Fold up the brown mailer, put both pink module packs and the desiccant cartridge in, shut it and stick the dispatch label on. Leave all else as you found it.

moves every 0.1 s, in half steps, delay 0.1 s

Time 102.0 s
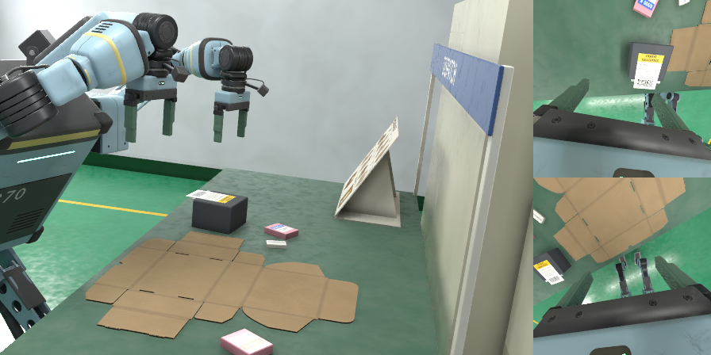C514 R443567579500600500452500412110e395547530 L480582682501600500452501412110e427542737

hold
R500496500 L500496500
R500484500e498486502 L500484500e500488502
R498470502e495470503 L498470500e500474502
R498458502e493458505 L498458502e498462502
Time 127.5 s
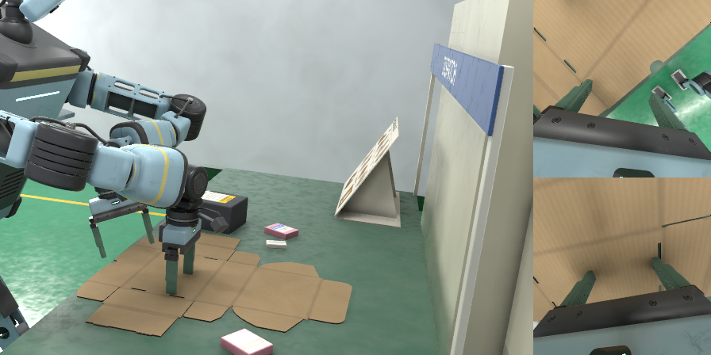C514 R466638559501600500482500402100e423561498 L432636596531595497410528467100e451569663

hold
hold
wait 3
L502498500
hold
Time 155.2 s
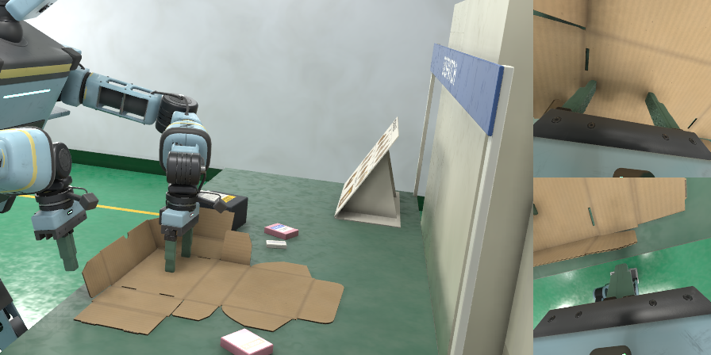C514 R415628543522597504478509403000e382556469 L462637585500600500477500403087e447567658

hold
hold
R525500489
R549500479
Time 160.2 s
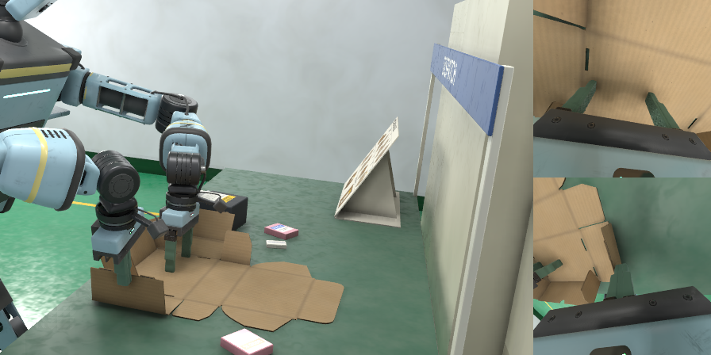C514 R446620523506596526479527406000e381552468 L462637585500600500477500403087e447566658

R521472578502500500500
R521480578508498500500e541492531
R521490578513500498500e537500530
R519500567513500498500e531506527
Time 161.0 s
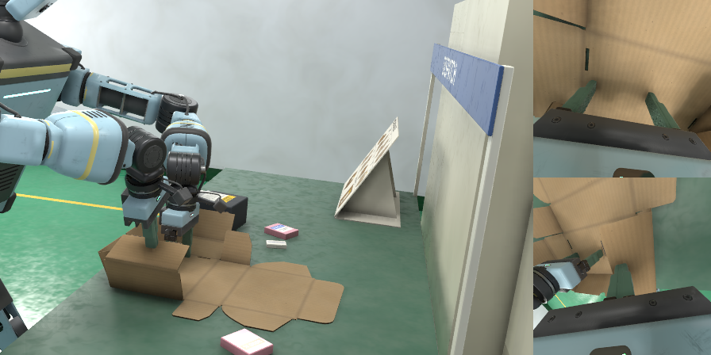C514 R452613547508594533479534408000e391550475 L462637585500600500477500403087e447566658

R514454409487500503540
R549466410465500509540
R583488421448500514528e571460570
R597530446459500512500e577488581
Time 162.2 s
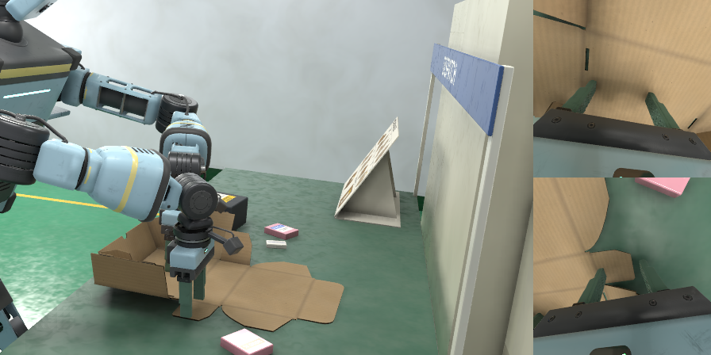C514 R476637525505600507478508403060e405560493 L462637585500600500477500403087e447566658

R502512498
hold
hold
hold
R507506506
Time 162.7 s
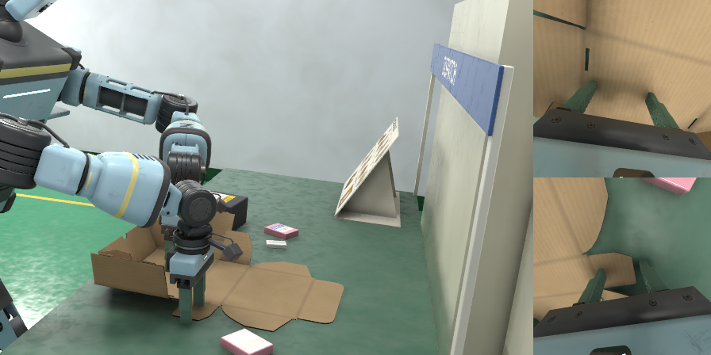C514 R476638525506600506478507403060e406561493 L462637585500600500477500403087e447566658

R512502513
R513502517
R509502514
R506498509
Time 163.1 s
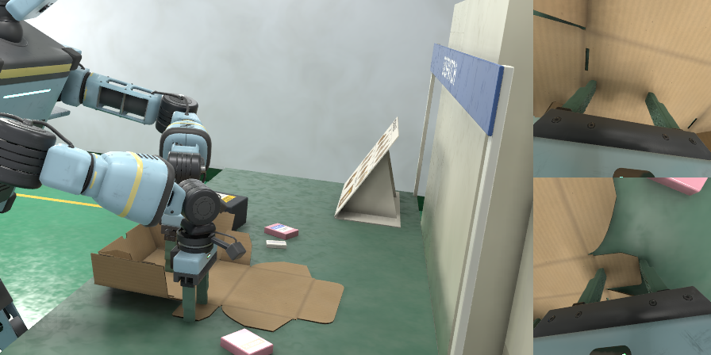C514 R477638528505600506478507403061e407561495 L462637585500600500477500403087e447566658

R505492507502498498500
R504478509501498494500
R506466511502500490497
R508456520509500486500
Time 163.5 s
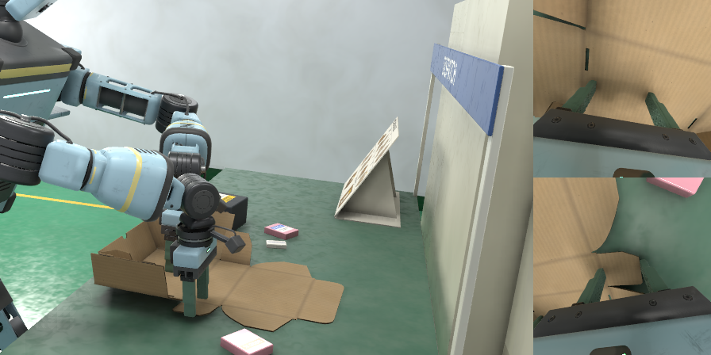C514 R477633528509599505478507403059e406558493 L462637585500600500477500403087e447566658

R509450528518498481490
R511452535524498482500e480482469
R513464548524498484486
R515486556
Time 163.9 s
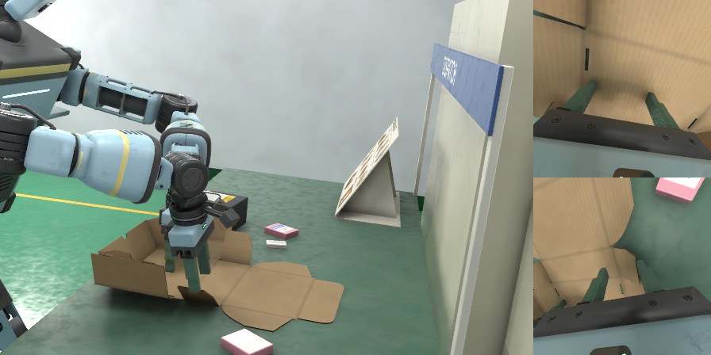C514 R479621534522596518480522405039e402553487 L462637585500600500477500403087e447567658

R518512563507498497496
R518532563500500502500
R515552556493502505500
R512570541491500506500
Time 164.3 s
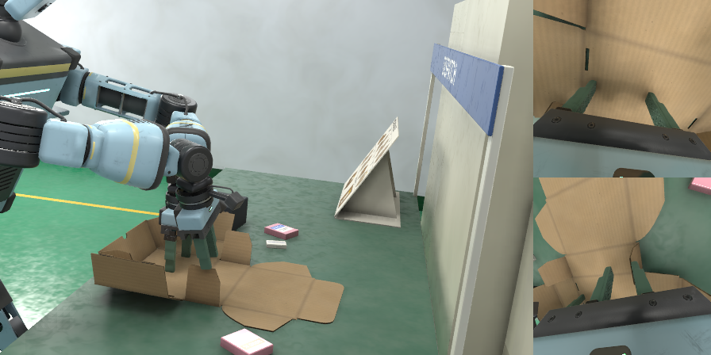C514 R482620548523596518481522404031e408553495 L462637585501600499477500403087e447567658

R507580524491500506500
R507562514
R506540509
R504528501
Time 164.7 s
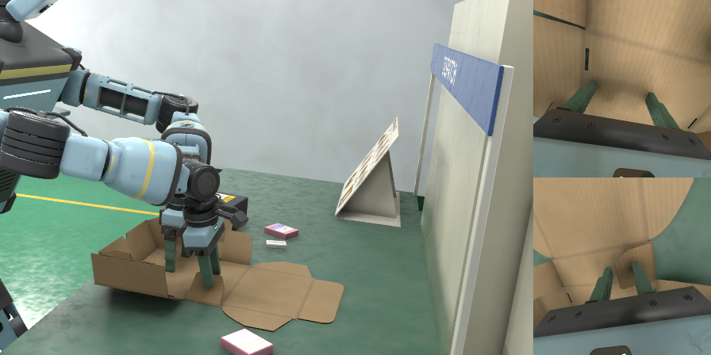C514 R483633552520597513480518404034e411560502 L462637585500600500477500403087e447567658

R502510498
R501484494
R500460490
R497448473506500499500
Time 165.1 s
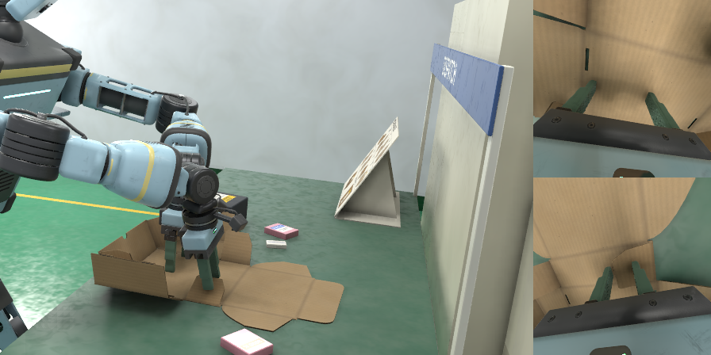C514 R482630551521597513480518404035e410558500 L462637585500600500477500403087e447567658

R493446454511500498500
R491444445511500498500
R492446449508504500540
R496458469507534507540e484468478
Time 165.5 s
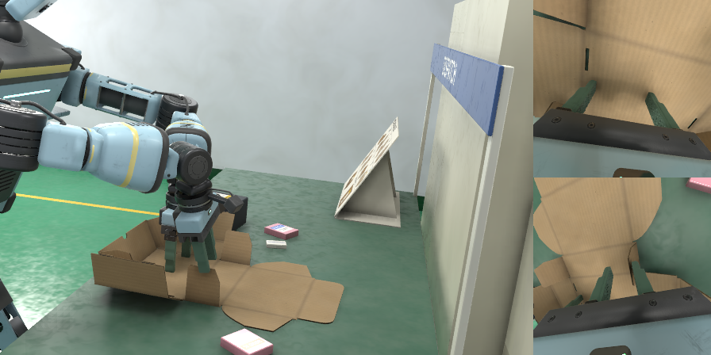C514 R480617540522595520479525405035e404553489 L462637585500600500477500403087e447567658

R499470485503570515540
R499484496502590521540
R499498496501598523540
R501502496501602523540
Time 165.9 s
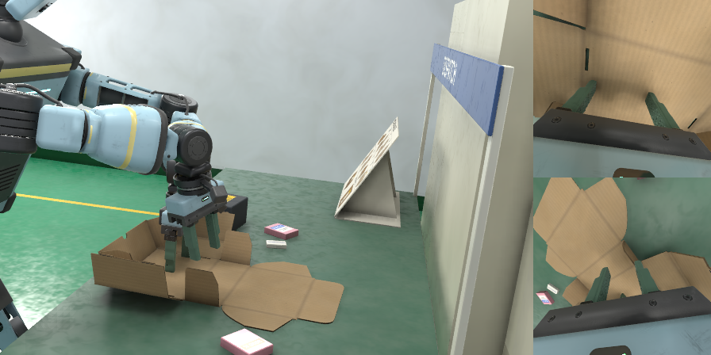C514 R479612539518598509425520436058e405547492 L462637585500600500477500403087e447566658

R499502496502604521540
R499502496502604521537
R499510496501598523500e521498537
R499546496500576518500e518514532
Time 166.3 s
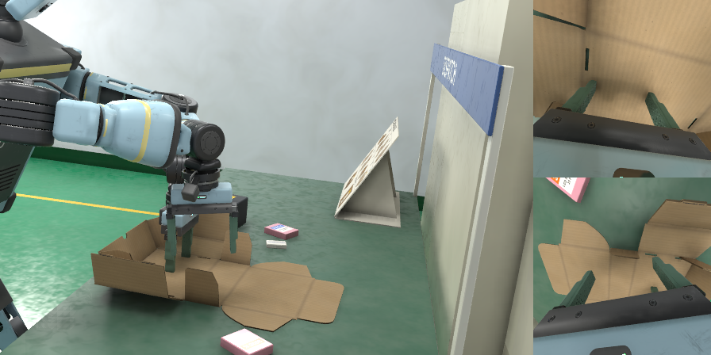C514 R478613538505600500400505507110e410546499 L462637585500600500477500403087e447566658

R500580498500550510500
R500582498501524504500
R500562498
R503534496500500500500
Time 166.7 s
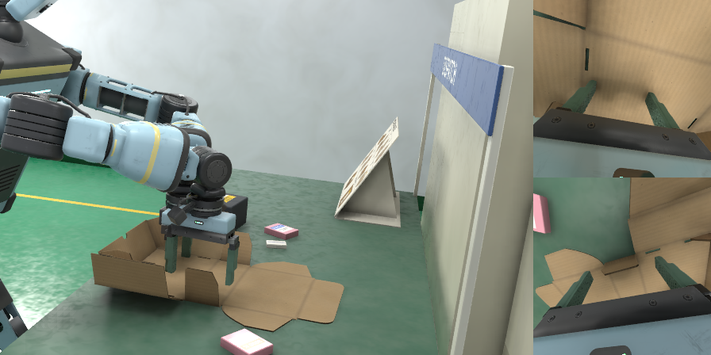C514 R477628538500600500405500530110e412553503 L462637585500600500477500403087e447567658

R504514499
hold
hold
R502502498
hold
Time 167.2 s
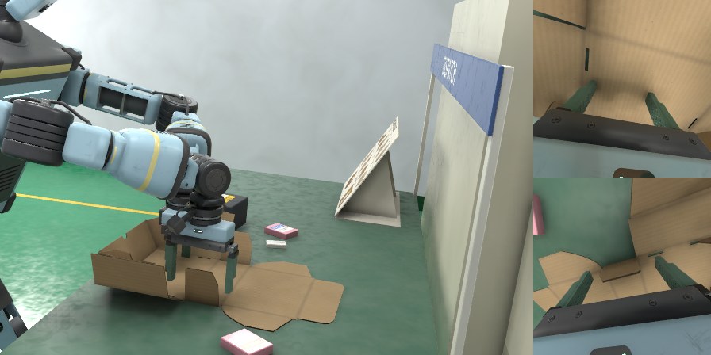C514 R477629538500600500405500530110e412554503 L462637585500600500477500403087e447567658

R500502498
R483504503
R466500507502502502500
R464482507502500509500
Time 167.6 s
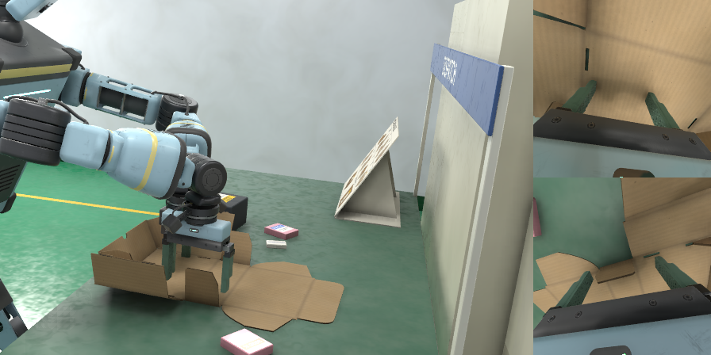C514 R473629539500600500405500531110e410553500 L462637585500600500477500403087e447567658

R466464507503500517500
R459460512505500524500
R451462512507498526500
R441472508506492522500
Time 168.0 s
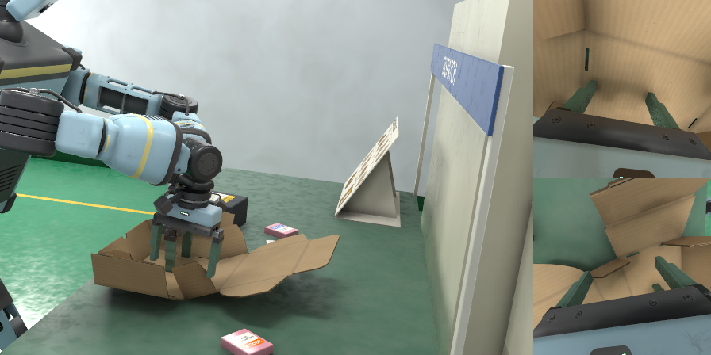C514 R466619540488599503406488530110e409548497 L462637585500600500477500403087e447566658

R436484505507484518500
R438498504505482513500
R446508503505482507500
R467512501
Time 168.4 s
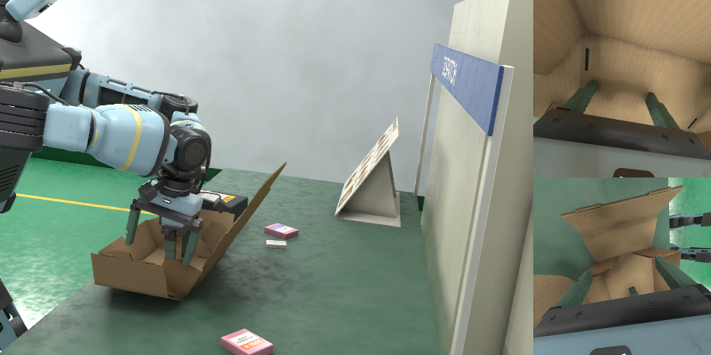C514 R453616541482598504403482519110e405547491 L462637585500600500477500403087e447567658

R488510500
hold
R500508500
L500528502502500500473
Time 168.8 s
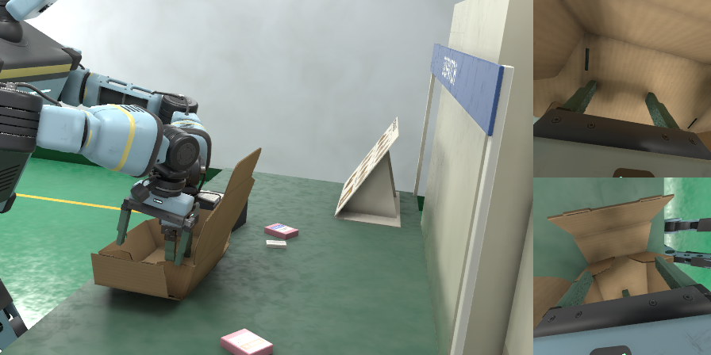C514 R452616541482598504403481517110e404547490 L462637585500600500477500403087e447567658

L500508502
L501480504502500500460
L503434513502500500460
L500392518500500500460e509438526
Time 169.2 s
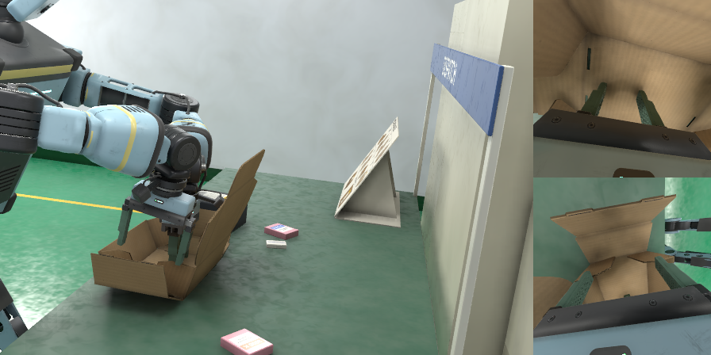C514 R452616541482598505403481517110e404547490 L462630586500600500477500403039e448564660

Re505498507 L498382532500500500461
L498388549500500500500
L506406573498500498500
L513432595495500495500
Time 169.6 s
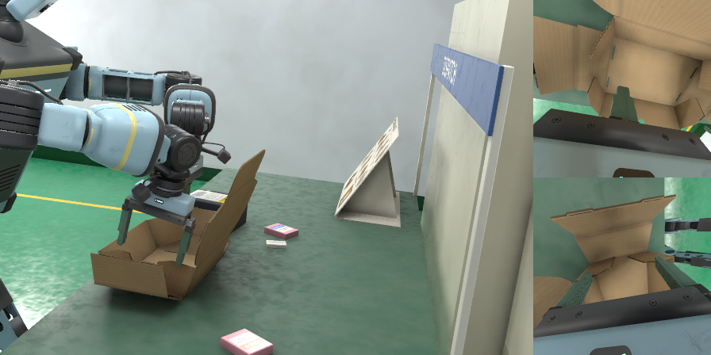C514 R452616541482598505403481517110e404546490 L462606597502600499477500403000e448550673

L524460611491500492500
L533484619492500490500
R496510501501498504500 L536500622490500490500e449502620
L535512617490500488500
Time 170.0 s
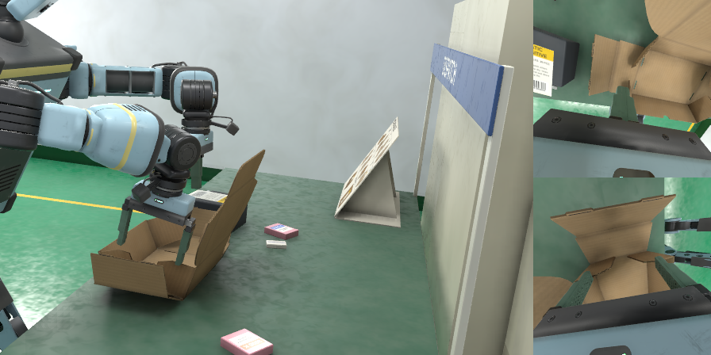C514 R452616541482598505403481517110e404546490 L468601622509599492477494403000e439549699

L529546596492500490500
L519584567495500493514
L510604533496500497500
L500600498494500501540e495536503
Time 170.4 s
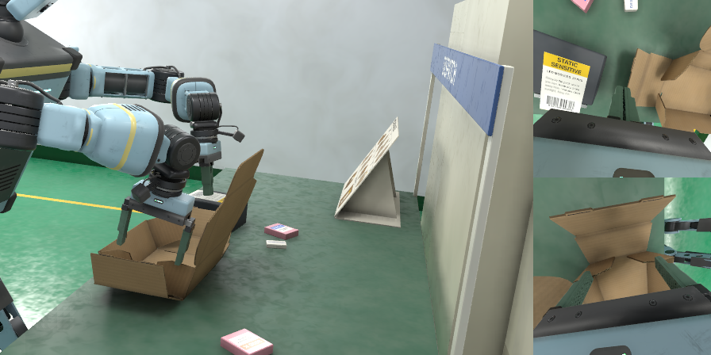C514 R452616541482598505403481517110e404546490 L472616638515598487477491403014e430556713

L493552464481500504531
L487500436468502508532
R500500500500500500500 L500508500500500500500
L500510500
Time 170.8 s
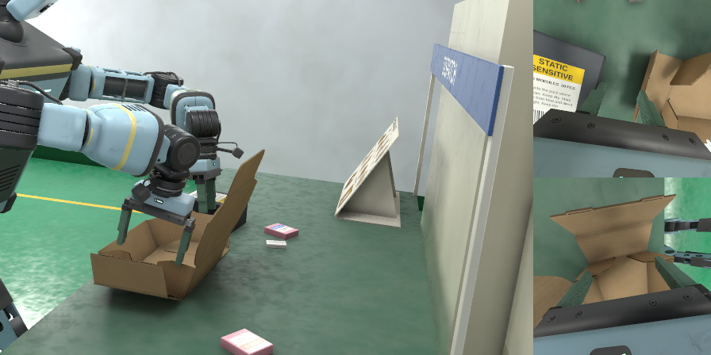C514 R452616541482598505403482517110e404546490 L473621637515598485477489403058e430558713

hold
R500504500
L500498500500500500470
hold
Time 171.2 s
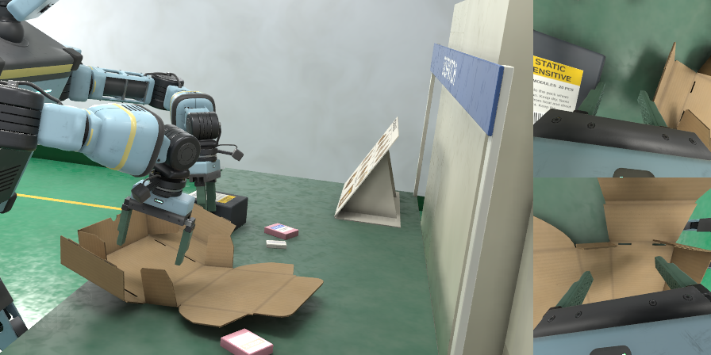C514 R452616541482598505403481517110e404546490 L472622637514598485476489403059e430558713

L500500500
hold
hold
hold
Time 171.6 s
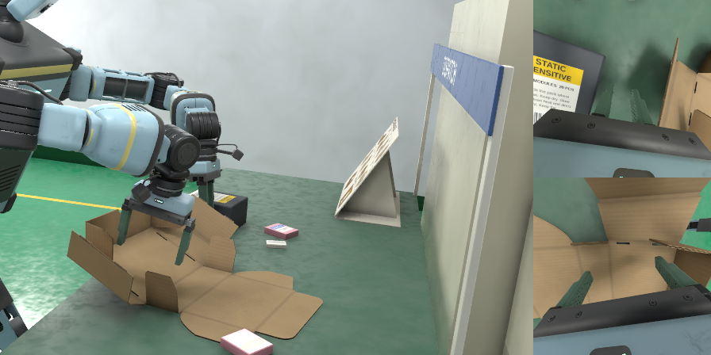C514 R452616541482598505403481517110e404546490 L472622637514598485476489403029e430558713

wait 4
R500480502 L500478498
R500454502 L501452496
R499432504 L499430494502500500500
R494424507500502500493 L496422489504500503540
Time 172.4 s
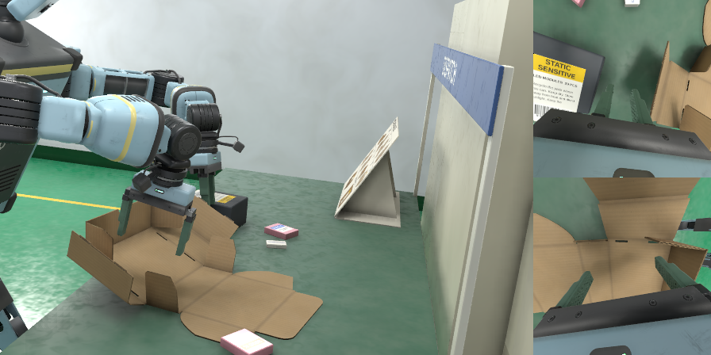C514 R452607542482598505403481517110e404542490 L472613636514598486476489403029e431555712

R472436517499506496500 L494422470505500505540
R447458528496512491493 L492434449508498510540e537464446
R432478533494516489493 L488452430514498513528e549466420
R425490538495518487493 L485466421517500516500e550472406
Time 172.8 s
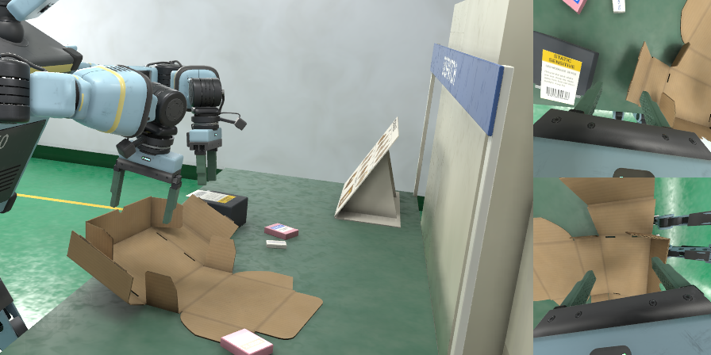C514 R442597547488599503404488525096e399535486 L470598626508599492478494403079e438548701

R423498537497518487493 L488480430516500513500
R425506538496516489493e489480494 L490486447510500510500
R443532529496512491493e500494502 L493494472505500505500
R463558519497508493493e511512506
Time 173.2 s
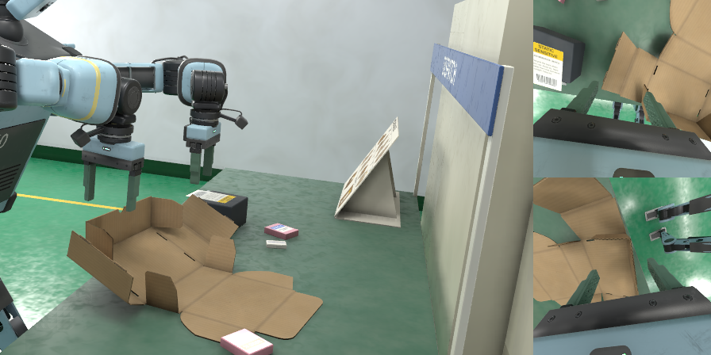C514 R427599555498600501407498536082e397531485 L468594614500600500478500403079e444544687

R482564509500504500493
R495548503500502500493 L502496498
R500530500500500500493
R500512500500500500493
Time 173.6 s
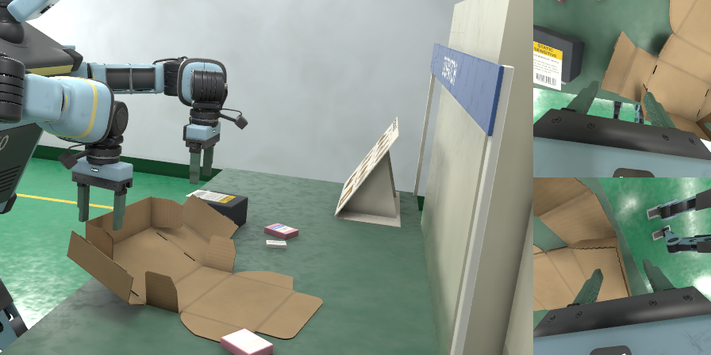C514 R424610556499600500408499538068e399536485 L468594614500600500478500402079e444545687

R502500500500500500493
R500500500500500500493
R500500500500500500493
R500500500500500500493
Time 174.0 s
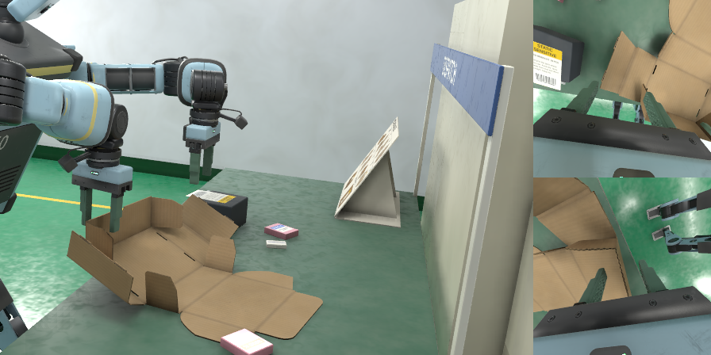C514 R424610556499600500408499538054e399536485 L468594614500600500478500402079e444545687

R500500500500500500493
R500500500500500500493
R500500500500500500493
R500500500500500500493
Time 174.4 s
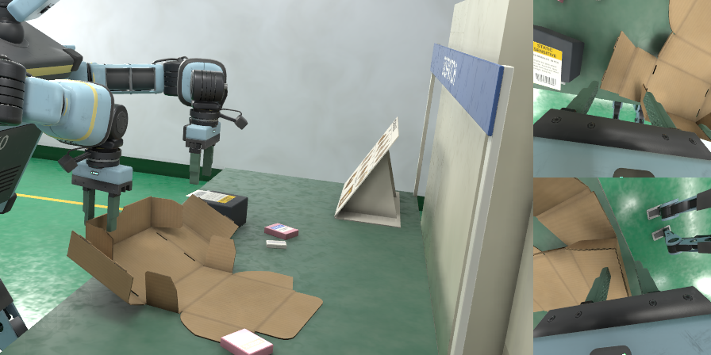C514 R424610556499600500408499538040e399536486 L468595614500600500478500402079e444545687

R500500500500500500493
R500500500500500500493
R500500500500500500493
R500500500500500500493
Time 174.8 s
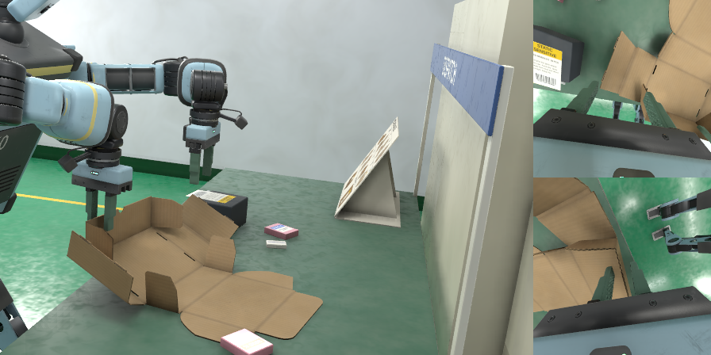C514 R424610556499600500408499538026e399536486 L468595614500600500478500402079e444545687

R500500500500500500493
R500500500500500500493
R500500500500500500493
R500500500500500500494
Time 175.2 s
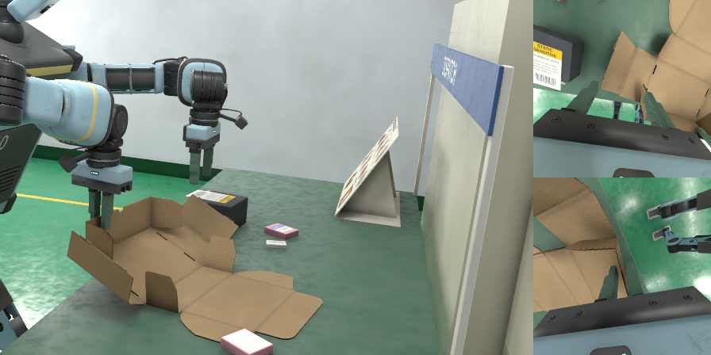C514 R424610556499600500408499538012e399536486 L468595614500600500478500402079e444545687

R500500500500500500496
R500500500500500500497
R500500500500500500497
hold
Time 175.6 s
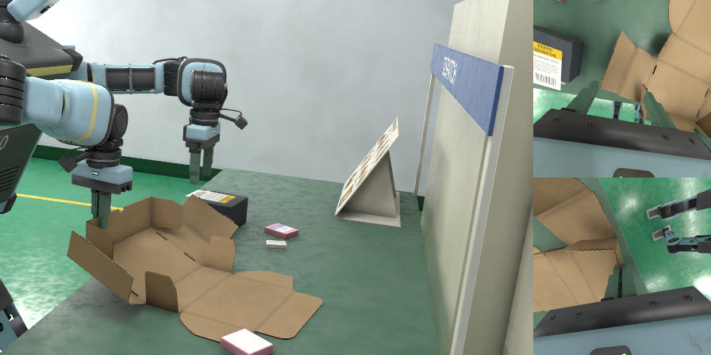C514 R424610556499600500408499538003e399536486 L468595614500600500478500402079e444545687

hold
hold
R500500500500500500504
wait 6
R498500502 L498498502
L498496502
hold
hold
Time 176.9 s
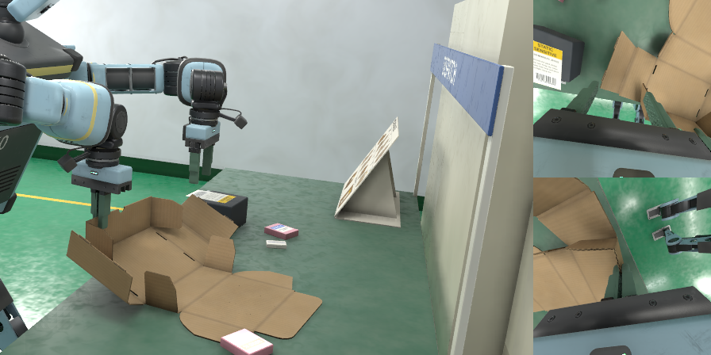C514 R424610556499600500408499538003e399536486 L468594614500600500478500402079e444545687

hold
R491514502496500491500
R482528507491500482500
R478534508490500478500
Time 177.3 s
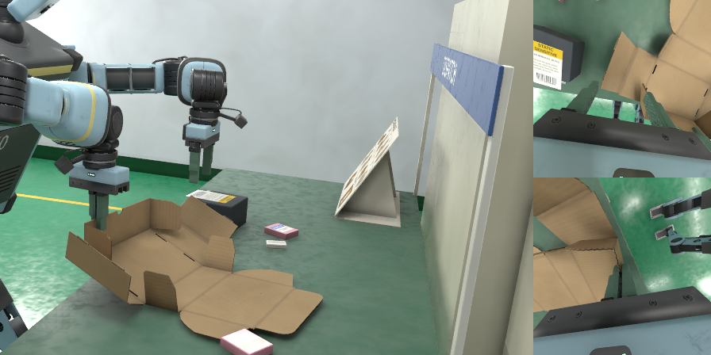C514 R422613557506600497408507539003e400536487 L468594614500600500478500402079e444545687

R480536508490498478500
R484540507490498478500
R489540504492498480500 L499502496500500500503
R509528498495494487500 L496506479
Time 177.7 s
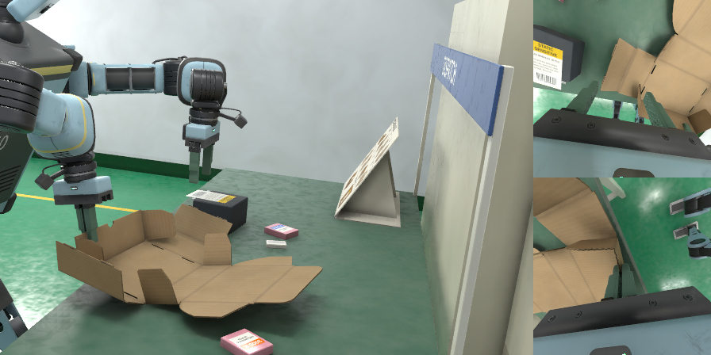C514 R419622558524597490410525537003e405540492 L468594614500600500478500402082e444545687

R528518491497490493500 L492510458
R540510486498488498500e493496493 L489516432500502500500
R540506486500488498500e491494492 L487522416500504500500
R537506487500490498500e493494493 L484526409
